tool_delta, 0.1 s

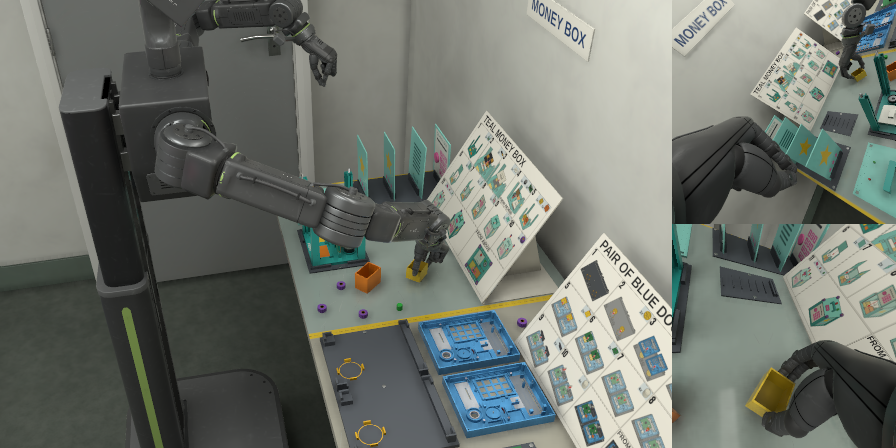R 178 1061 1324, -24 97 -6, 51 18 84, 38, tips 12 14 104, 20 64 105, 5 64 105, -9 36 47, -18 34 43. L -45 774 1733, 1 100 0, -95 0 30, 0, tips 11 -33 104, 16 -40 105, 5 -37 59, -8 -34 52, -18 -33 47. Base. Camera 1092, -1 58 82, 100 2 0

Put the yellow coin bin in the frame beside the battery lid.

R507492458500500500485t501515497i499492499m500492498r500500500l500500500 L500500500500500500500t501497500i500499500m500500500r500500500l500500500 B500500500
